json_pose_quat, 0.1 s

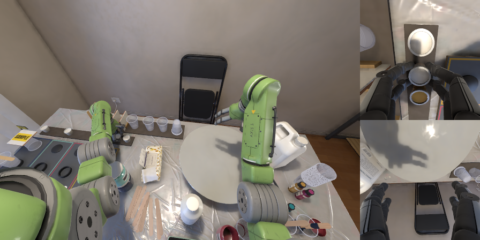R 553 -170 304, 34 2 -94, 0 100 2, 126, tips 18 -74 147, 18 74 147, -18 74 147, -18 -74 147. L 554 487 36, 0 0 -100, -100 0 0, 21, tips 19 18 147, 18 -19 147, -18 -20 147, -18 19 147. Base. Camera 111 13 785, 65 9 -75, 14 -99 0
{"right": {"position": [0.553, -0.170, 0.304], "rotation": [0.173, 0.000, 0.985, 0.008], "gripper": 0.126, "thumb": [0.018, -0.074, 0.147], "index": [0.018, 0.074, 0.147], "middle": [-0.018, 0.074, 0.147], "ring": [-0.018, -0.074, 0.147]}, "left": {"position": [0.554, 0.487, 0.036], "rotation": [0.002, 0.708, -0.706, 0.000], "gripper": 0.021, "thumb": [0.019, 0.018, 0.147], "index": [0.018, -0.019, 0.147], "middle": [-0.018, -0.020, 0.147], "ring": [-0.018, 0.019, 0.147]}, "base": [0.000, 0.000, 0.000]}

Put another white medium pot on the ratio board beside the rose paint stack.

{"left": {"position": [0.554, 0.486, 0.030], "rotation": [0.000, 0.708, -0.706, 0.000], "gripper": 0.017, "thumb": [0.019, 0.015, 0.145], "index": [0.018, -0.015, 0.145], "middle": [-0.018, -0.016, 0.145], "ring": [-0.018, 0.015, 0.145]}}
